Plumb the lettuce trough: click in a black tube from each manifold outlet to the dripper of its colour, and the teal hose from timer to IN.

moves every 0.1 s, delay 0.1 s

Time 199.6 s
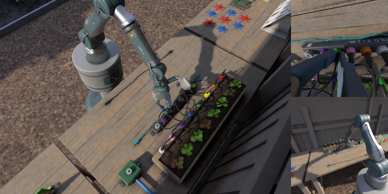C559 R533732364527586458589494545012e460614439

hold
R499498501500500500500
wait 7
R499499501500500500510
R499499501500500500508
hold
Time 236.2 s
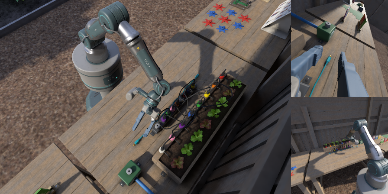C559 R486719329451555433415486551048e465624427

R491526485491484502500
R493529488494489501500
R496530493497495500500
R498520497499498500500
R499507500
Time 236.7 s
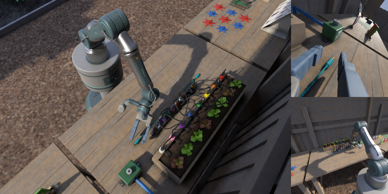C559 R483734322464546419407488534048e465629421

hold
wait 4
R500498501
hold
hold
R504500499499500500480
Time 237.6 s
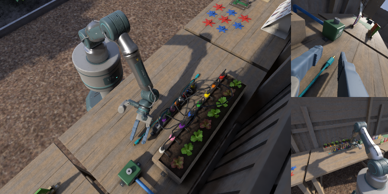C559 R483734323465546418407488534048e465630420

R507503498
R506507499
R501509500
R499509500
R499507501500500500496
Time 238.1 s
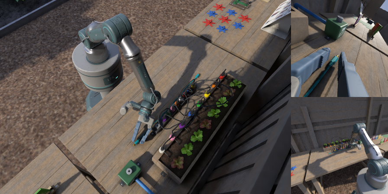C559 R485738322465545418407488534028e468633419

R500506501
R500506501
hold
hold
R499501501
R499501501500500500486
